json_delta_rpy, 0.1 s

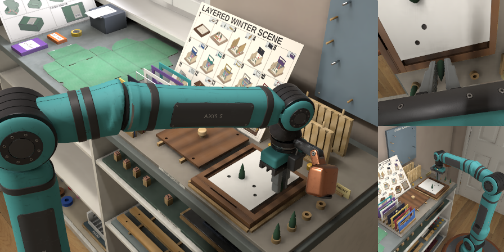R 608 -44 74, 0 -1 -100, 96 28 0, 14. Base. Camera 61 -754 875, 33 74 -58, 91 -40 -1

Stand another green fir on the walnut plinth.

{"arm": {"position": {"x": -6.4, "y": 12.6, "z": -0.8}, "grip": 0.00}}
